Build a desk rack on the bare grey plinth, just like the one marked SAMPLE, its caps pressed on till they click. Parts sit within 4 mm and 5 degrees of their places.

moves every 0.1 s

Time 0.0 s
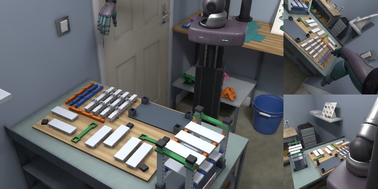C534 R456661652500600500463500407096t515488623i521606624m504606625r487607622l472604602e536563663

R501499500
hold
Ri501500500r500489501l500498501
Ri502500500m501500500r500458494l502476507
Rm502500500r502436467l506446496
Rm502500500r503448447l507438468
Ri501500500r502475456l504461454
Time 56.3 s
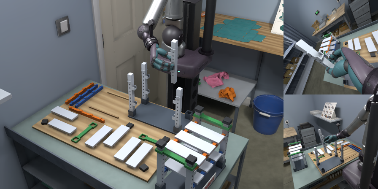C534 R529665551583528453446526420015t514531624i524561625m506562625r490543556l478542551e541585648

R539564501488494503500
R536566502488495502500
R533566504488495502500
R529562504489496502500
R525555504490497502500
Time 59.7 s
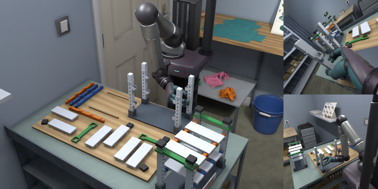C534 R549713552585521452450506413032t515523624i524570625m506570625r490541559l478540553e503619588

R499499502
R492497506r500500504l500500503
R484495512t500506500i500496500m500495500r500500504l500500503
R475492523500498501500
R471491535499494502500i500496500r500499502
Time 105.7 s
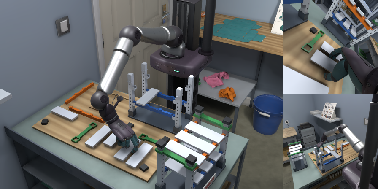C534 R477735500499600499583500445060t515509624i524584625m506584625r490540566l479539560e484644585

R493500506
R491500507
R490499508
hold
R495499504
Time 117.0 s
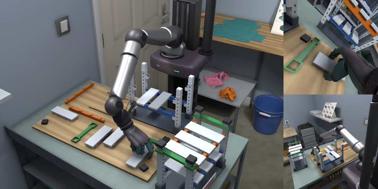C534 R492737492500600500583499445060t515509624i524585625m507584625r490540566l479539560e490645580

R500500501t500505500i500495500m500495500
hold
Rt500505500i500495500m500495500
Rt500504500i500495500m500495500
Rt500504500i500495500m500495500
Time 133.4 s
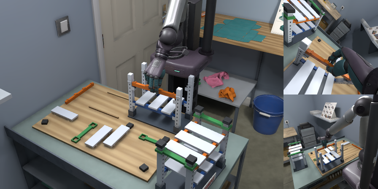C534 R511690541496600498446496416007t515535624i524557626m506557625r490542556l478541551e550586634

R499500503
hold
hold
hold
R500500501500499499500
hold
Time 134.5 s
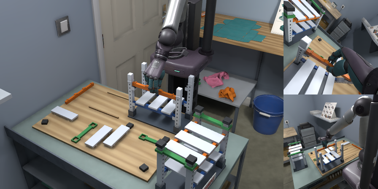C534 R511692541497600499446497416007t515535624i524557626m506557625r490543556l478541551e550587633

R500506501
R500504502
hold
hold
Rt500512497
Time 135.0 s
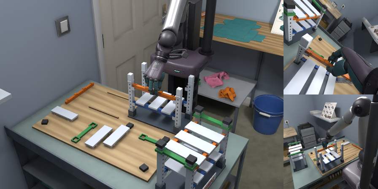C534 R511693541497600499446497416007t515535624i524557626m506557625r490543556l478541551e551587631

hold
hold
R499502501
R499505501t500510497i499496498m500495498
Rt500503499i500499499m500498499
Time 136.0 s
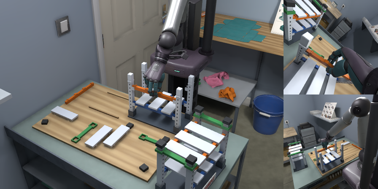C534 R511695541497600499446497416018t515529625i524563625m506562625r490542556l478541552e551587630

Rt500498499i500503500r500498507l500499504
R500499501r500499504
R499491502t500501500l501500502
R497481503500501500500t500500501i500501500m500501500r500500502
R487468506499503502500
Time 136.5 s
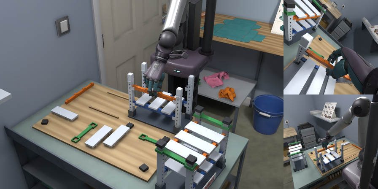C534 R511693541497600499446497416024t515527624i524566625m506566625r490541562l478540557e551587631

R476459510498506503500r500500502l500500502
R460457515496511505500r500500502
R448460519495514507500r500500502l500500502
R439466523494517508500
R436472527494519509500r500499501
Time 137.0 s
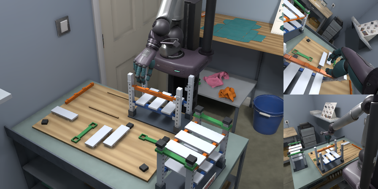C534 R497678546490599495436490424025t515527625i524567625m506567625r490541565l478540559e543585644

R434479531494521509500l501499501
R434486535494523509500
R435495538494525508500
R438503540494525506500
R441513542495526504500e535502457
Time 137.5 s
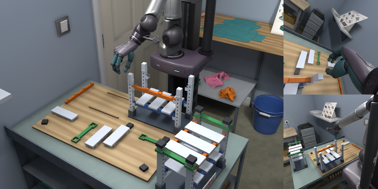C534 R473673557479597492420478445025t515527625i524567625m506567625r490540566l479539560e539585648

R443520543496526502500e541507437
R445527544497527501500e536512424
R447531543497527499500e518517422
R448537543498526497500e498519425
R449541543499526496500e480521432
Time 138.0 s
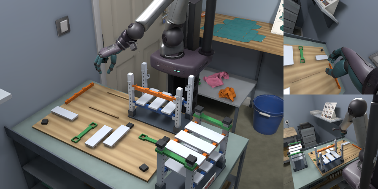C534 R450683574476597495405475480025t515527625i524567625m506567625r490540566l479539560e549589622

R450544543500526494500e464521440
R451545543501526493500e453522449
R451546542501526492500e444523458
R452547541502525491500
R453547540503525491500
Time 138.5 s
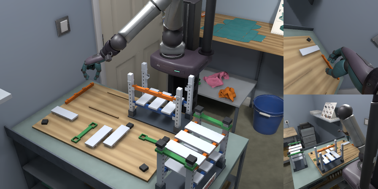C534 R431701590484599504402484513025t515527625i524567625m506567625r490540566l479539560e533597602

R453547538504525490500
R453546537504525490500
R453545535504524489500
R457541532504522490500
R462536528504519491500
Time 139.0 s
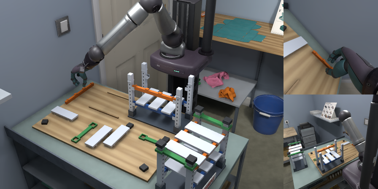C534 R415717602499599511409494541025t515527625i524567625m506567625r490540566l479539560e506610595

R472528522503514493500
R481520515502510495500
R489511509
R494505505501503499500
hold
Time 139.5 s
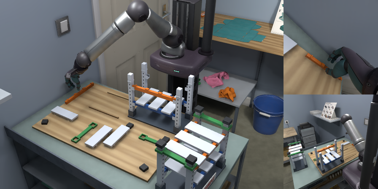C534 R406726609509599514417500555025t515527625i524567625m506567625r490540566l479539560e494619595

hold
hold
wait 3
R502499500
hold
hold
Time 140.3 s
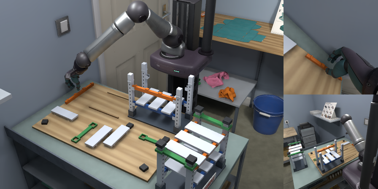C534 R405726609509598515417500556025t515527625i524567625m506567625r490540566l479539560e494619595

hold
hold
R500508501
R500515500
R500523500
R501526500
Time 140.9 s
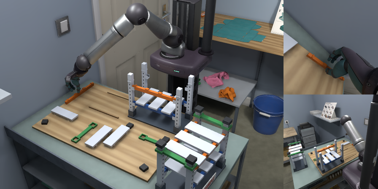C534 R405731609509598515417500556025t515527625i524567625m506567625r490540566l479539560e493621593

R501524501
R501521501
R501513501
R501507501
hold
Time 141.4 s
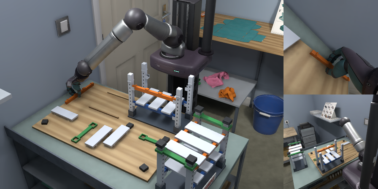C534 R405737609509598515417500556025t515527625i524567625m506567625r490540566l479539560e491626591

Rt500507499i500495500m500495500
hold
Rt500506500i500495500
Rt500504500i500495500m500495500
Rt500503500i500499500m500495500
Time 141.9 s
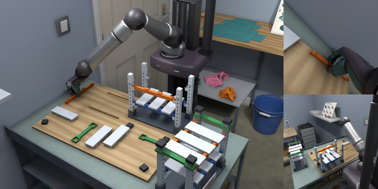C534 R405737609509598515417499556012t515534625i524562626m506560625r490540566l479539560e491626591

Rt500499500i500500499m500495500
R501500500t500501500i500497500m500499500
Rt501506498i499495499m500498499l500500499
Rt501511497i499493499m500497498r500500497l500500497
Rt501508497i499494498m500497498
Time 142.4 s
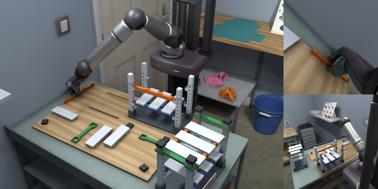C534 R405737609509598515417499556009t515536624i524561626m506559626r490540565l479539559e491626591

R501499500m500496498r500500497l501500497
R502491500500500499500t500506498i499494498m500495498r500500497l501501497
R504481499t500508498i499493498r500500497
R511466498501497498500t500509497m499494497r500500497l500500498e513473513
R520455497503494496500t501511496r500501497l500500498
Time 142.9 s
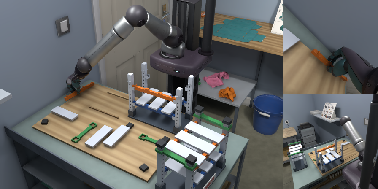C534 R406733609510598515417500555008t515536624i524559625m506559625r490540560l479540555e492623592

R535451494505490493500
R547450490506486491500
R557452487507483490500t501511497r500501498l500501498
R561453486507482490500
R562454486507481491500
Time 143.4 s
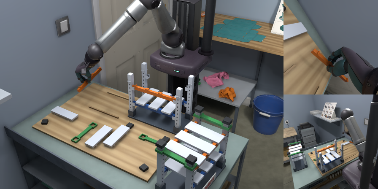C534 R425713605517595526408506538008t515536624i524559625m506559625r490541557l478540552e508606600

R563454486506480493500r499501499l500501499
R563454485505479494500
R563454484505479495500
R563455483504480495500m500494497r500502499l500501500
R564455483504480496500
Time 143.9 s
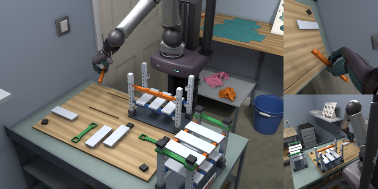C534 R450695599514592537401511512008t515536624i524559625m506559625r490543556l478542551e528591616

R564456482503480496500
R565457482503479497500
R566460481502480498500
R567462480501480498500
R569465479500480498500
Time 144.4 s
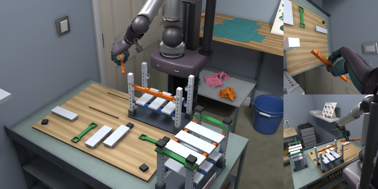C534 R472681593507590542402513488008t515536624i524559625m506559625r490543556l478542551e539585640

R570468478499480499500
R572474477497479499500
R573481477496479499500
R574490476494478499500
R574500476493478500500
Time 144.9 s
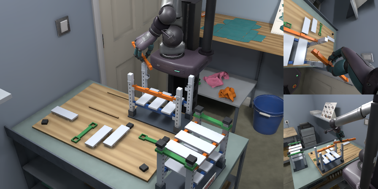C534 R502671583495592538410512458008t515536624i524559625m506559625r490543556l478542551e539586658

R571511476491477500500
R567521477489476500500
R559529480489475500500
R552534483489475500500
R544535486489477500500
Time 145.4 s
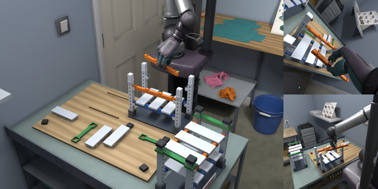C534 R524679575485596524426505433008t515536624i524559625m506559625r490543556l478542551e537586661

R537533489490480500500
R528526492492485499500
R519519495495489499500
R511511498
R505506499498496500500
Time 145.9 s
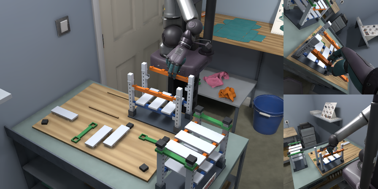C534 R534689571481598511441498419008t515536624i524559625m506559625r490543556l478542551e537586657

R502502500
Rt500511496
hold
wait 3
R498499501
hold
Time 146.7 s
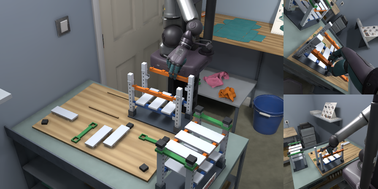C534 R535690571481598510442497418008t515536624i524559625m506559625r490543556l478542551e537586657

hold
hold
R499500501
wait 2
R496499498501500500500
R493499494502500501500
R492499489502501501500
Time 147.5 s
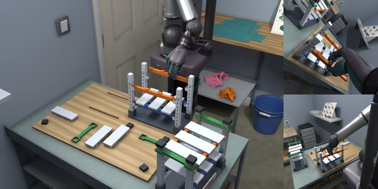C534 R534690570481598510442497418008t515536624i524559625m506559625r490543556l478542551e537585657

R493499487501502501500
R495500487500501500500
R496500490500498500500
R496500493500495500500
R496500496500494500500
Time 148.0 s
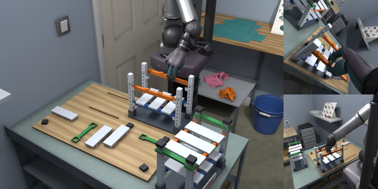C534 R532690566480597512442498418008t515536624i524559625m506559625r490543556l478542551e539585652

R496500498499495500500
R497500500499496500500
R498500500
hold
hold
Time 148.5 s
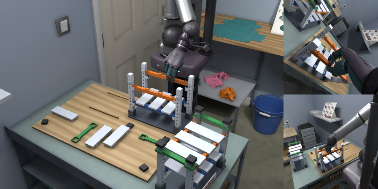C534 R531690565480597510447498415008t515536624i524559625m506559625r490543556l478542551e538585653

hold
R499501501501500500500
R499503501
R499506501
R500508501
R500508501
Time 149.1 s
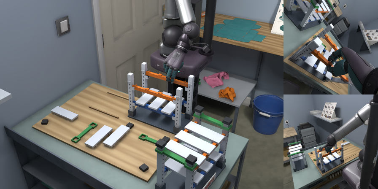C534 R531691565480597511447498415008t515536624i524559625m506559625r490543556l478542551e539585651

R500507501
hold
hold
hold
hold
R499502501
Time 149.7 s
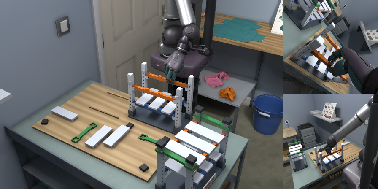C534 R531693565480597511447498415008t515536624i524559625m506559625r490543556l478542551e539585650

R499505501t500508498i499496499m500495499
R499505501t500503499i500499499m500498499
Rt500499500i500501500m500501500
Rt500497500i500503500m500503500
Rt500495500i500505500m500505500
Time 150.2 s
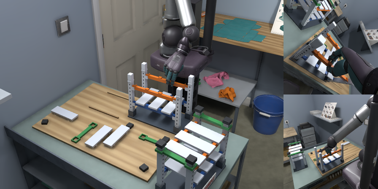C534 R531695565479597511447498415011t515534624i524561625m506560625r490543556l478542551e539585648

Rt500493500i500506500m500506500r500498504l501498503
Rt500495500i500504500m500504500r500499503l500499503
Rr500498507l500499504
R500499501r500499504l500499502
R501491500r500500504l501498504
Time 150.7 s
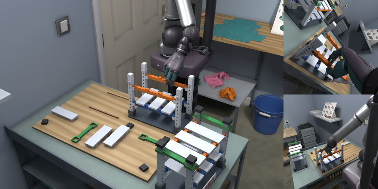C534 R531695565479597511447498415022t514528624i524566625m506566625r490541561l478541555e539585648

R499481499500500499500t501494500i500506500m500506500r500500502l501499504
R489469497500501499500t501482500i500517500m500518500r500500502
R475461495501502498500t500482500i500517500m500518500r500500502
R457460494501504498500t500487500i500512500r500500502l500500501
R443463494501505497500r500499501
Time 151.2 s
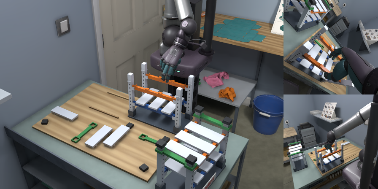C534 R526684563481597512446500416057t515511624i524583625m506583625r490541565l479539559e538585655

R432469495502506497500r500499501
R426475497502506498500
R423481498502506499500
R422486500503505499500
R422493501503504499500
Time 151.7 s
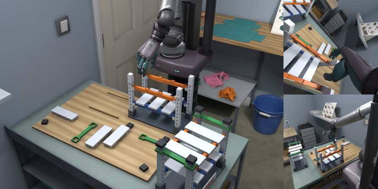C534 R499675561486598516439504421060t515509624i524584626m506585625r490540566l478539559e540585654

R421500503503503500500
R422508504502503500500
R422514505502502500500
R424520505
R425525505500501499500
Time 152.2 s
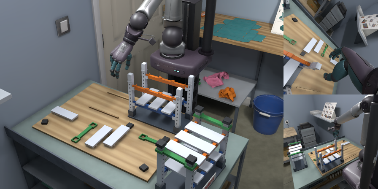C534 R470678561488597520437508423060t515509624i524584626m506585625r490540566l478539559e538585638

R427531506
R429535506498500499500
R431539507497499498500
R433541507496498498500
R435544507495498497500
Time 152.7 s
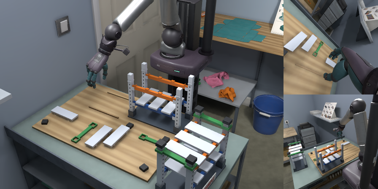C534 R445690562490598519437509423060t515509624i524584626m506585625r490540566l478539559e522590621

R437545507495498497500
R438547507494498496500
R439548507493497496500
R440549508491497496500
R441548508491497496500
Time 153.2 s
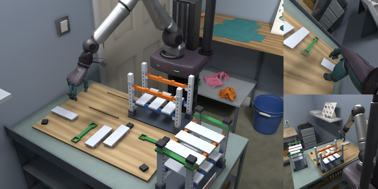C534 R419710564495599511440506420060t515509624i524584626m506585625r490540566l478539559e494602620

R445544508491497497500
R452539507492497497500e445546521
R464530506493497498500e459538517
R475521505
R486512503497499499500
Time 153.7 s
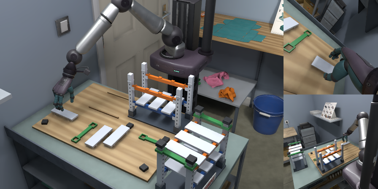C534 R401724566500600502443501418060t515509624i524584626m506585625r490540566l478539559e474618627

R493506502
R498502500499500500500
hold
hold
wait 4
R502498500
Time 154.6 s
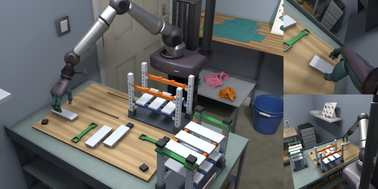C534 R399726566500600500443500418060t515509624i524584626m506585625r490540566l478539559e472621628

hold
hold
hold
hold
R502507500
R502515500
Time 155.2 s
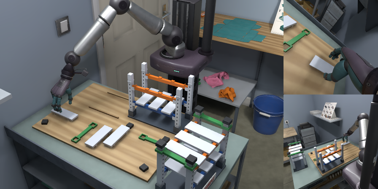C534 R399726566500600500443500418060t515509624i524584626m506585625r490540566l478539559e472620628

R502523500
R501526500
R501524501
R501520501
R501513501
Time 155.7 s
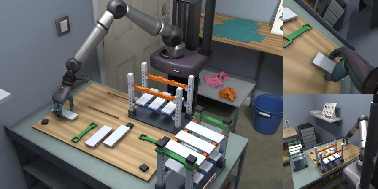C534 R399735566500600500443500418060t515509624i524584626m506585625r490540566l478539559e468626628

R501507500
hold
Rt500506500i500495500m500495500
hold
Ri500495500m500495500
